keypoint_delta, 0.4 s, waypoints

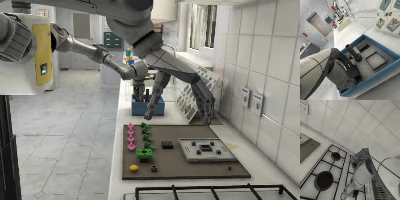R 64 177 553, 0 100 0, 100 0 -9, 104, tips 9 -10 133, 25 112 135, 6 113 135, -11 113 131. L -44 402 1502, -1 100 1, 9 1 -100, 41, tips 14 -23 134, 26 -80 135, 8 -81 136, -11 -47 60. Base. Camera 479, 1 25 97, 100 -3 0

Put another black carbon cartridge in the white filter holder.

R500500500500500500500500500m500500500 L500500499503501475498500525t498516500i500488500m499489500r500503507 B500500500
